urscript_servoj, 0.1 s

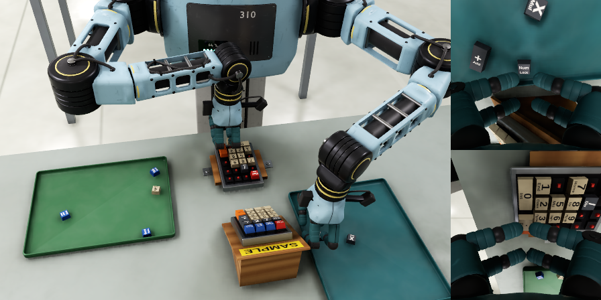R joints 87 18 -93 129 87 -94 101, 260 -18 42, 2 -9 -100, 98 19 0, 5, tips 19 -11 109, 19 11 109, -19 8 108, -19 -8 108. L joints 88 44 -95 95 -87 78 54, 504 165 24, 0 -12 -99, 100 8 0, 14, tips 19 15 109, 19 -15 109, -19 -15 109, -19 15 109. Torso joints 656. Base. Camera 1044 -3 781, -72 -1 -70, -1 100 0
servoj([1.5231, 0.3085, -1.6200, 2.2556, 1.5105, -1.6371, 1.7577]) # right
rq_move(243) # right
set_thumb([0.019, -0.011, 0.109]) # right
set_index([0.019, 0.011, 0.109]) # right
set_middle([-0.019, 0.008, 0.108]) # right
set_ring([-0.019, -0.008, 0.108]) # right
servoj([1.5444, 0.7720, -1.6575, 1.6507, -1.5234, 1.3671, 0.9465]) # left
rq_move(224) # left
set_thumb([0.019, 0.015, 0.109]) # left
set_index([0.019, -0.015, 0.109]) # left
set_middle([-0.019, -0.015, 0.109]) # left
set_ring([-0.019, 0.015, 0.109]) # left
set_torso([0.656])
set_base([0.000, 0.000, 0.0000])

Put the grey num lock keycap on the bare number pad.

servoj([1.5153, 0.3058, -1.6335, 2.2518, 1.4949, -1.6296, 1.7574]) # right
rq_move(255) # right
set_thumb([0.019, -0.008, 0.108]) # right
set_index([0.019, 0.008, 0.107]) # right
set_middle([-0.019, 0.008, 0.107]) # right
set_ring([-0.019, -0.008, 0.107]) # right
servoj([1.5270, 0.7851, -1.6546, 1.6621, -1.5259, 1.3336, 0.9422]) # left
rq_move(223) # left
set_base([0.000, 0.000, -0.0003])
